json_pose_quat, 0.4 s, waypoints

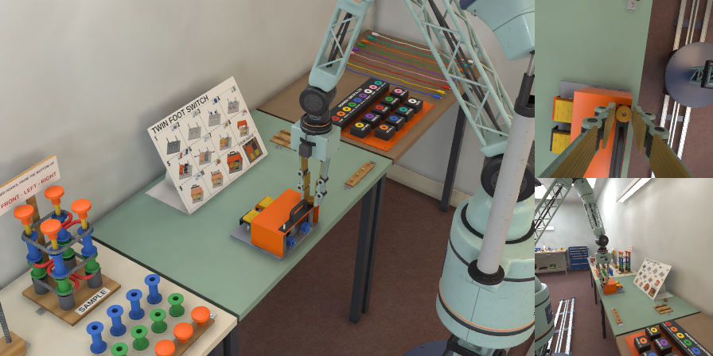R 539 139 130, 0 0 -100, -100 1 0, 32. Base. Camera -326 1623 1443, 46 -66 -59, -82 -57 1
{"arm": {"position": [0.539, 0.139, 0.130], "rotation": [0.002, -0.704, 0.710, 0.001], "gripper": 0.032}, "base": [0.000, 0.000, 0.000]}

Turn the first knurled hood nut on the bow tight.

{"arm": {"position": [0.538, 0.129, 0.130], "rotation": [0.000, -0.705, 0.709, 0.000]}}
